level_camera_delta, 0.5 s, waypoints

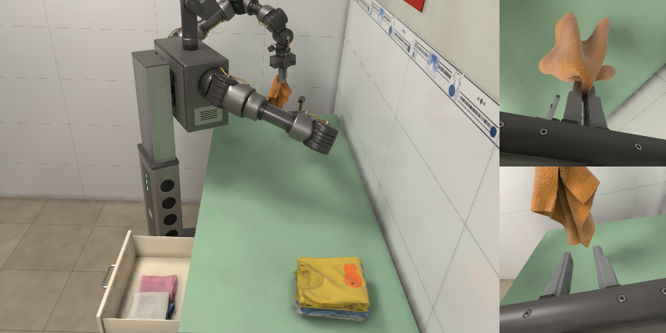R 202 835 1806, -19 25 95, 98 1 19, 29. L 176 721 1914, 7 100 0, 92 -7 38, 5. Base. Camera 1838, 2 53 85, 100 -3 0

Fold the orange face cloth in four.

R495478511512494529500 L508483504500525500495 B500500500
